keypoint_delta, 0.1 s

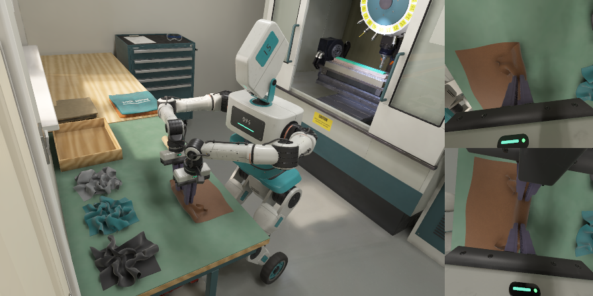R -110 796 994, 11 97 -20, -86 0 -50, 7. L -66 797 916, -7 99 12, -87 0 -50, 8. Base. Camera 837, 4 51 86, 100 -8 0

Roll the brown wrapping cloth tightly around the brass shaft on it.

R492501495504500503496500498 L492501496497500497505500502 B500500500
